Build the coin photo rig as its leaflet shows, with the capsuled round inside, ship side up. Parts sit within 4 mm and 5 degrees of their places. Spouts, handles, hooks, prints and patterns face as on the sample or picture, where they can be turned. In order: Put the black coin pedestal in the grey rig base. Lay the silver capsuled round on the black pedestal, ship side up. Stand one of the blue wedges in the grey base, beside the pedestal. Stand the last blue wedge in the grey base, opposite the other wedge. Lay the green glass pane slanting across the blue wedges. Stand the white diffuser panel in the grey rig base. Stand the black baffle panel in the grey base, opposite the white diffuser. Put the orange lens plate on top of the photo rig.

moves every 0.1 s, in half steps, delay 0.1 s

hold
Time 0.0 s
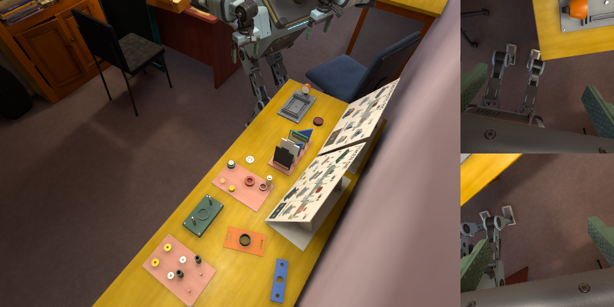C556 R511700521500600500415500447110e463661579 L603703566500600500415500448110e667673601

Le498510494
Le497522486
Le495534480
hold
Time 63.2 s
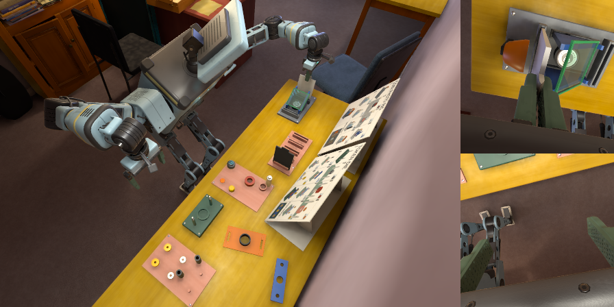C556 R424700365500600500441500419110e358662401 L595742527500600500440500420005e553704590

L498510500500500500500
L500510500
L500510500
L500512500
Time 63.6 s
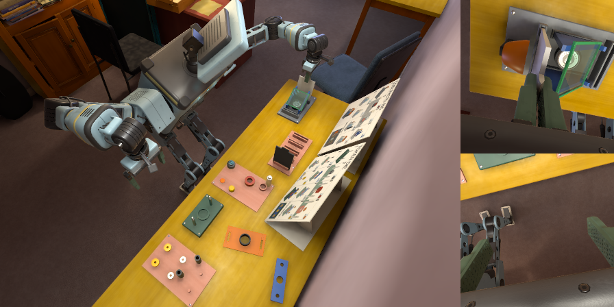C556 R424700365500600500441500419110e358662401 L594744527500600500441500419005e553705590

L500512500
L500510500
L500510500e498494500
L500510500
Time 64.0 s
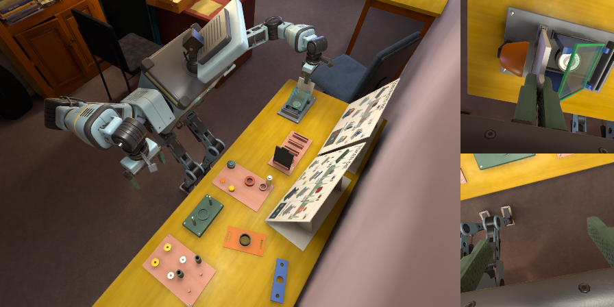C556 R424700365500600500441500419110e358662401 L594746527499600500441500419005e553706590

L500510500
L500510500
L500508500
L500506500
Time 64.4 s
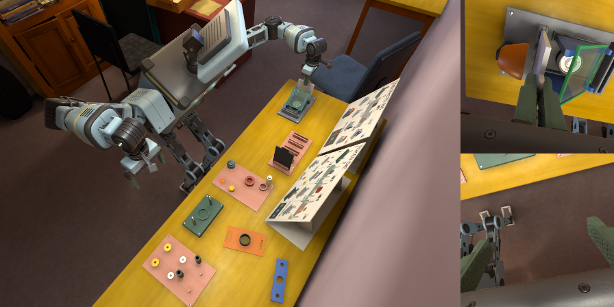C556 R424700365500600500441500419110e358662401 L594749527499600500441500419005e552705590

L500504500
L500504500
hold
hold
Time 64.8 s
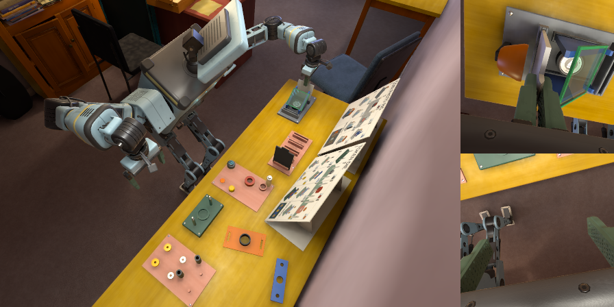C556 R424700365500600500441500419110e358662401 L594750527500600500441500419005e552706591

L500502500500500500513
L502498500
L502488500
L500474498
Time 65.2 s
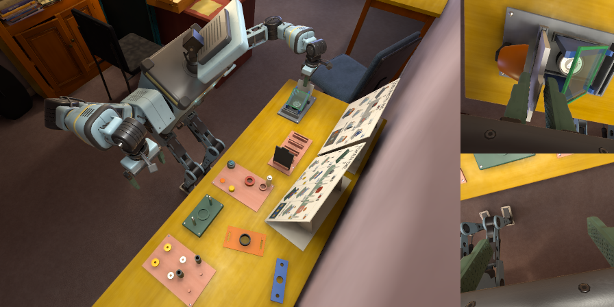C556 R424700365500600500441500419110e358662401 L595749527500600500441500419018e552706591

L498460498
L498452498500500500512
L495448484
L488450465
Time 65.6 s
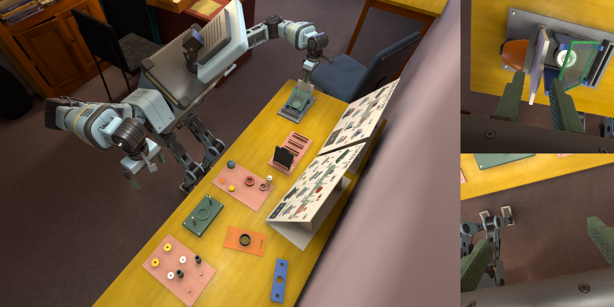C556 R424700365500600500441500419110e358662401 L594740526500600500441500419030e553704589

L477464439
L468480416e523478447
L463494406e523478441
L463500404e523482433
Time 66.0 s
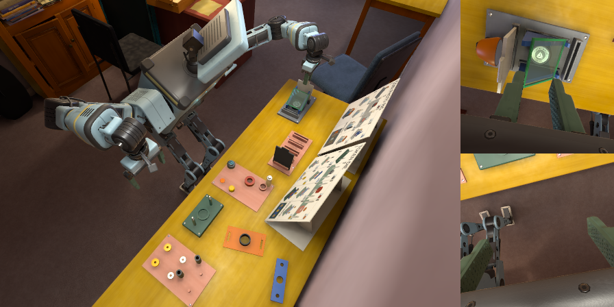C556 R424700365500600500441500419110e358662401 L589733511500600500441500419030e557699581

L463504404e521488431
L463504404e518486429
L463504406
L465502404
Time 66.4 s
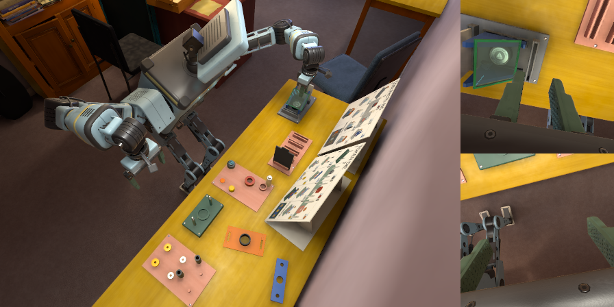C556 R424700365500600500441500419110e358662401 L580734490500600501441501419030e561696565

L465504404
L463504406
L463502406e496486416
L463502404e490484413
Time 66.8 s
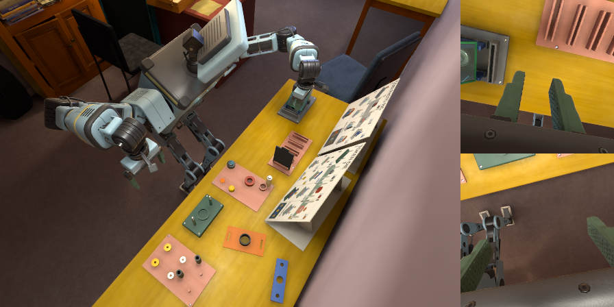C556 R424700365500600500441500419110e358662401 L572735469500600501441500419030e563694547

L463504404
L465504404
L465504406
L463504406
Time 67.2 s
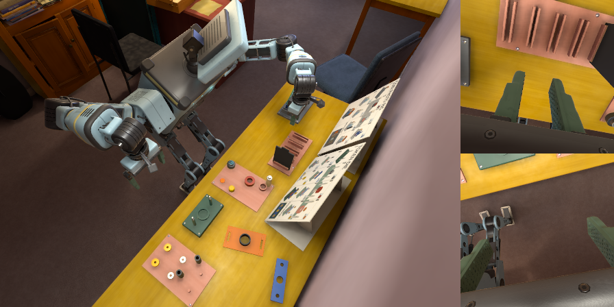C556 R424700365500600500441500419110e358662401 L564736448500600501441500419030e560692527

L463504406e462498408
L464506410498502500500e458498414
L470510420e458502424
L475514433e459506434
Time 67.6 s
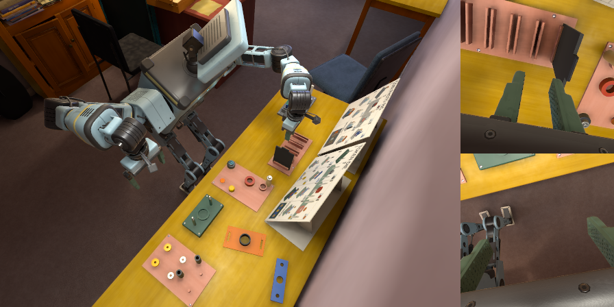C556 R424700365500600500441500419110e358662401 L556737428499600500440500420030e552692506

L482516455
L491518476
L498512492
hold
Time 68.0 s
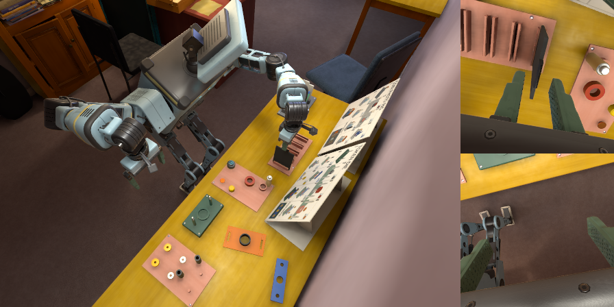C556 R424700365500600500441500419110e358662401 L552740419500600500440500420030e546694496

hold
hold
L500500500500500500488
L500504500
L500510498500498500500
